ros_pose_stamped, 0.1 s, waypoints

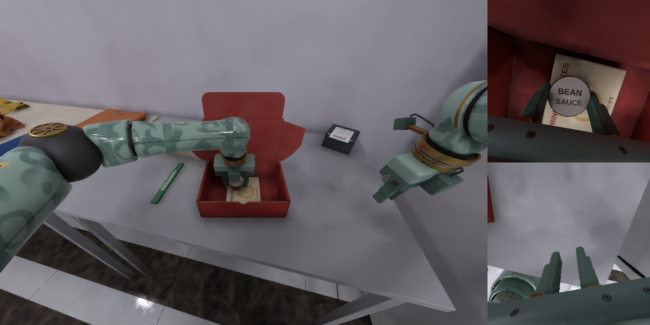R 446 -320 151, 14 0 -99, 26 -97 3, 23. L 582 25 42, 17 0 -98, 0 -100 0, 53. Base. Head 0 40. Camera 215 0 442, 76 0 -65, 0 -100 0
right_pose: {position: {x: 0.4455, y: -0.3204, z: 0.1508}, orientation: {x: 0.989, y: 0.130, z: 0.069, w: 0.007}}
right_gripper: {position: 0.0227}
left_pose: {position: {x: 0.5819, y: 0.0249, z: 0.0424}, orientation: {x: -0.996, y: 0.000, z: -0.087, w: 0.000}}
left_gripper: {position: 0.0530}
base: {forward: 0.0000, left: 0.0000, turn_left: 0.000}
head: {pan: -0.001, tilt: 0.701}

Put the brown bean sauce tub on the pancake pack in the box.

right_pose: {position: {x: 0.4453, y: -0.3205, z: 0.1509}, orientation: {x: 0.989, y: 0.129, z: 0.067, w: 0.007}}
left_pose: {position: {x: 0.5817, y: 0.0248, z: 0.0369}, orientation: {x: -0.996, y: -0.005, z: -0.087, w: -0.001}}
left_gripper: {position: 0.0661}
base: {forward: -0.0002, left: -0.0006, turn_left: 0.001}
head: {pan: -0.014, tilt: 0.709}
